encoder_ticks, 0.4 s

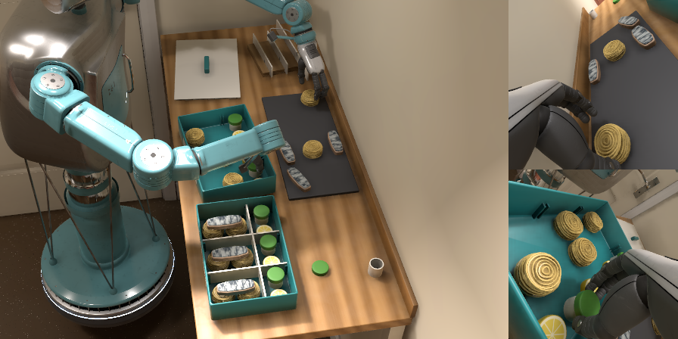R joints 83 29 -74 65 112 -85 -101, 542 -133 46, 16 13 -98, -64 77 0, 35, tips 15 22 124, 22 71 125, 4 71 125. L joints 95 30 -95 56 111 -50 -33, 665 185 64, 0 0 -100, -64 77 0, 67, tips 15 -6 124, 21 -87 125, 4 -87 125. Torso joints 275. Base. Camera 720 -1458 1386, -9 69 -71, 99 14 0
2987,2378,1201,2788,3327,1086,895,35,15,22,124,22,71,125,4,71,125,3132,2395,965,2686,3309,1482,1672,67,15,-6,124,21,-87,125,4,-87,125,275,0,0,2048

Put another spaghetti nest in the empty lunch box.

2987,2378,1201,2788,3327,1086,895,20,15,33,122,21,66,124,4,67,123,3125,2393,967,2681,3309,1485,1667,67,15,-6,124,21,-87,125,4,-88,125,275,0,0,2048
